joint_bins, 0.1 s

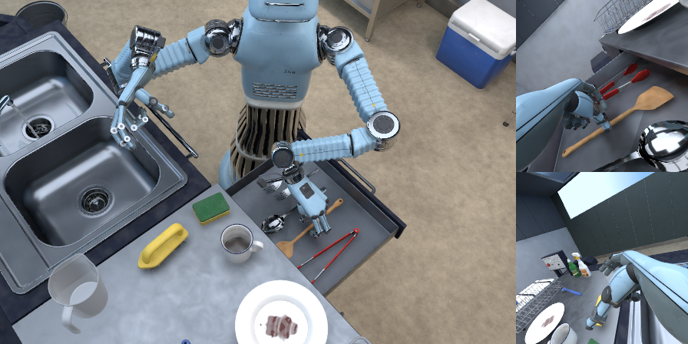R joints 36 68 32 129 -118 91 -84, 515 -305 401, 51 71 -49, 82 -58 0, 108, tips 16 23 126, 26 155 127, 7 155 127, -9 63 72, -21 60 62. L joints 83 45 -79 109 42 -109 126, 568 135 44, 2 -4 -100, -68 -74 2, 32, tips 16 -64 127, 26 -113 127, 6 -113 127, -9 -63 71, -20 -61 62. Torso joints 311. Camera 1256 -2 1430, -53 -2 -85, -8 100 3

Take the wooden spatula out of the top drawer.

128 128 128 128 128 128 128 255 128 128 128 128 128 128 128 128 128 128 128 128 128 128 128 129 127 124 127 128 131 131 77 128 128 128 128 128 128 128 128 128 128 128 128 128 128 128 127
